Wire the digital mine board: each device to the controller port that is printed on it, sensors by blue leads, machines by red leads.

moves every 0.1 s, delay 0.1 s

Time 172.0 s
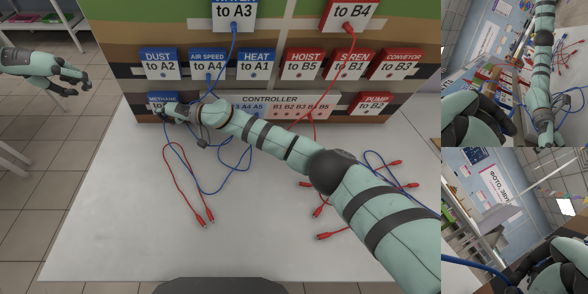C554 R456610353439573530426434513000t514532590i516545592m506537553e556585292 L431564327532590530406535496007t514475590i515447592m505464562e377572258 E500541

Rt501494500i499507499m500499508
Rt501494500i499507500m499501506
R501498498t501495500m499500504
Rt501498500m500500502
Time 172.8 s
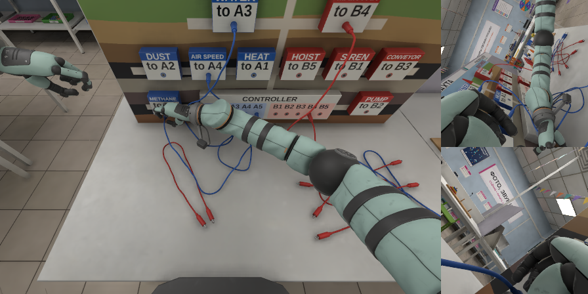C554 R456610352439573530426434513007t515525590i515553592m505537562e557585292 L431564327532590530406535496007t514475590i515447592m505464562e378572258 E500541

R529476465501497498500
R537477458500495497500
R543481458500494495500
R547484462501492494500
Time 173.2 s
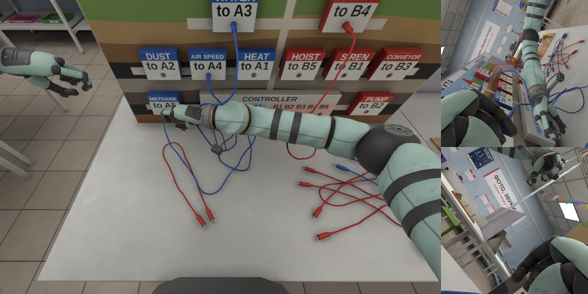C554 R471600337441575529424436509007t515525590i515554592m505537562e583563295 L431564327532590530406535496007t514475590i515447592m505464562e377572258 E500541

R550486466501491493500e550493479
R553488470502490492500e549504473
R556490475503489492500
R557492478503489492500
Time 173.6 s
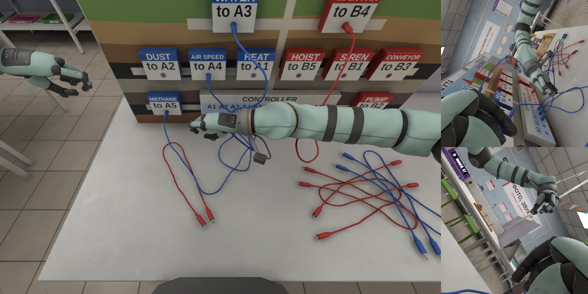C554 R493595323446581524417445497007t515525590i515554592m505537562e605561284 L431564327532590530406535496007t514475590i515447592m505464562e377572258 E500541

R558493482504488491500
R559494485505488491500
R560496488505488492500
R561496490506487492500
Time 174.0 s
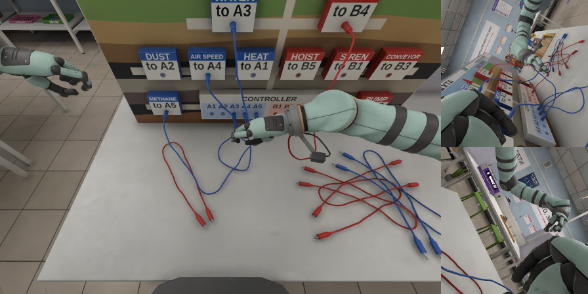C554 R519593316453585522412457479007t515525590i515554592m505537562e620558269 L431564327532590530406535496007t514475590i515447592m505464562e377572258 E500541

R561497493506487492500
R561498495506487493500
R561499497507487493500
R561500500508487493500
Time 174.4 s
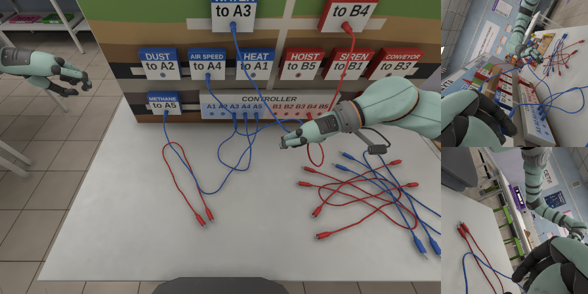C554 R543593314458588522414468461007t515525590i515554592m505537562e626553260 L431564327532590530406535496007t514475590i515447592m505464562e377572258 E500541

R561502503508487494500
R561504505508487494500
R560505508509487494500
R560508512509487495500
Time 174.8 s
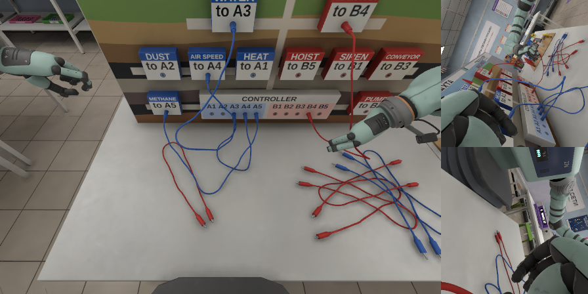C554 R570594315461589525421481442007t515525590i515554592m505537562e629548253 L431564327532590530406535496007t514475590i515447592m505464562e377572258 E500541

R557513516508487496500
R553518519508488496500
R544526521507490496500
R532534521506493497500
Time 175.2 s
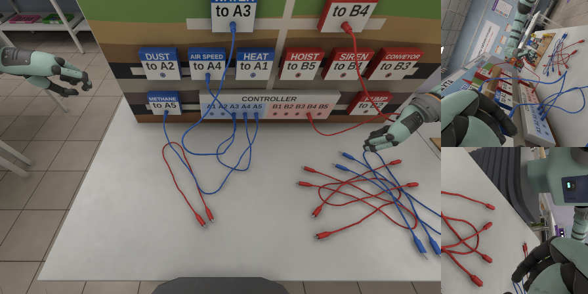C554 R597602324460587529434495425007t515525590i515554592m505537562e626552261 L431564327532590530406535496007t514475590i515447592m505464562e377572258 E500541

R518533515504496498500
R507527507
R501515502
R500504499
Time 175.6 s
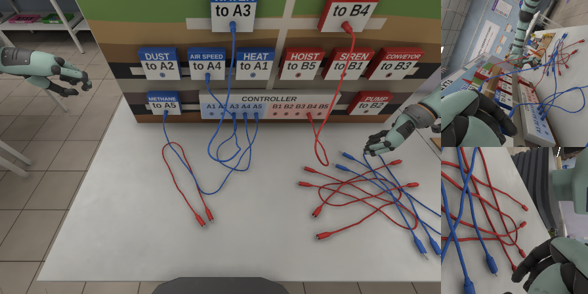C554 R604614329460586531438499421007t515525590i515554592m505537562e622558266 L431564327532590530406535496007t514475590i515447592m505464562e377572258 E500541

hold
hold
hold
hold
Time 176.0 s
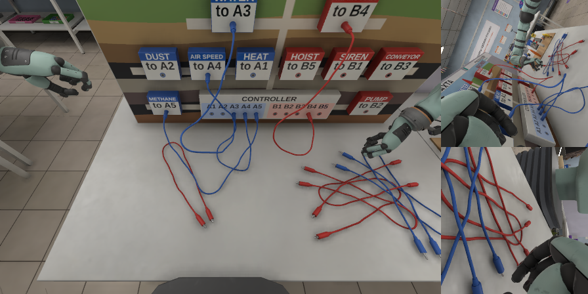C554 R604616329461587531438500421007t515525590i515554592m505537562e622558267 L431564327532590530406535496007t514475590i515447592m505464562e377572258 E500541

R498498500
hold
R499499499
hold
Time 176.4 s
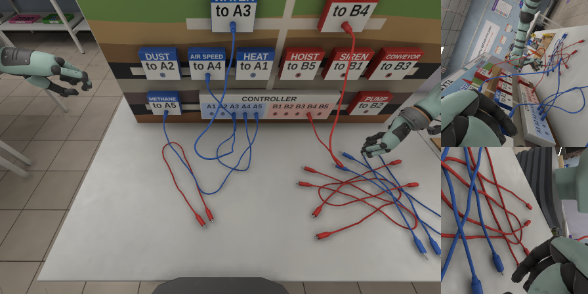C554 R604616330461587531438500422007t515525590i515554592m505537562e621558267 L431564327532590530406535496007t514475590i515447592m505464562e377572258 E500541

hold
hold
hold
hold
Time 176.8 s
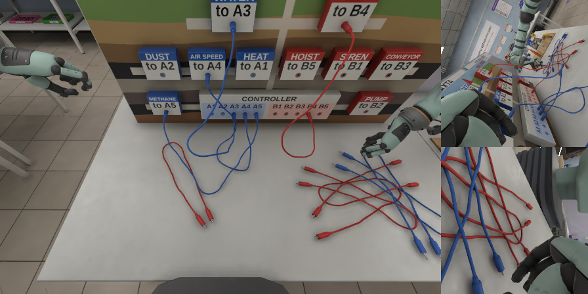C554 R604616330461587531438500422007t515525590i515554592m505537562e621559267 L431564327532590530406535496007t514475590i515447592m505464562e377572258 E500541

hold
hold
hold
hold
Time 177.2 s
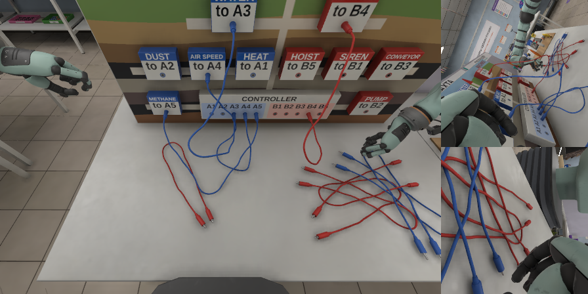C554 R604616330461587531438500421007t515525590i515554592m505537562e621559267 L431564327532590530406535496007t514475590i515447592m505464562e377572258 E500541

R498510497500504500500
R497521496500508500500
R499522497500508500500
R499518497500505500500
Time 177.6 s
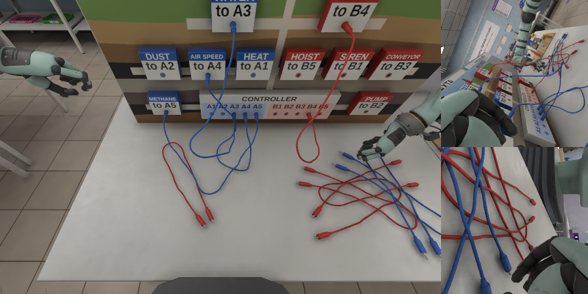C554 R604622329463587534432500426007t515525590i515554592m505537562e622562265 L431564327532590530406535496007t514475590i515447592m505464562e377572258 E500541

R499514498
R499510499
R499505499
hold
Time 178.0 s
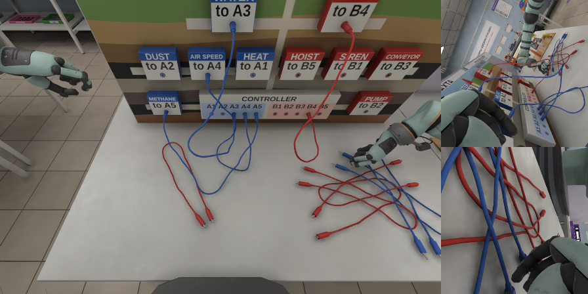C554 R603628329464587535430500428007t515525590i515554592m505537562e622565265 L431564327532590530406535496007t514475590i515447592m505464562e377572258 E500541

hold
R500498498
hold
R500498499
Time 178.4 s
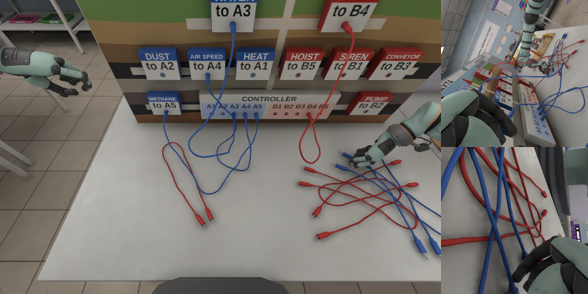C554 R603629329464587535430500428007t515525590i515554592m505537562e622565265 L431564327532590530406535496007t514475590i515447592m505464562e377572258 E500541

Rt500503500i500497500
Rt500505500i501495500
Ri501495500
Ri501495500
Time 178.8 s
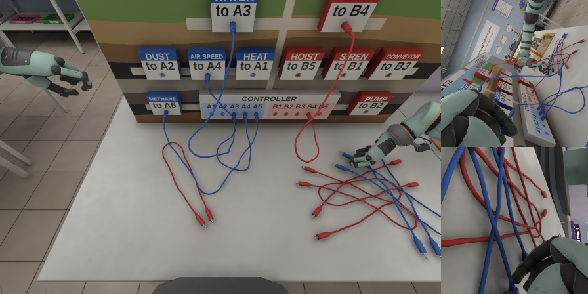C554 R603629329464587535430500428004t515528590i515551592m505537562e622565265 L431564327532590530406535496007t514475590i515447592m505464562e377572258 E500541

Rt500502500i500495500
Rt500502500i500495499
Rt500501500i500499499
Rt500503498i501496497
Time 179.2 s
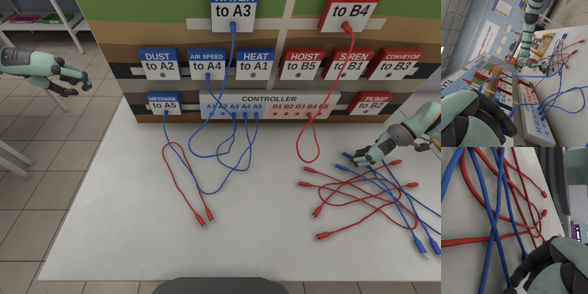C554 R603629329464587535430500428000t515530591i515546592m505537562e622565265 L431564327532590530406535496007t514475590i515447592m505464562e377572258 E500541

R499498499t501507496i502492495m500500497
Rt501511494i502488493
R500496499i502488493
R500489499m500500497
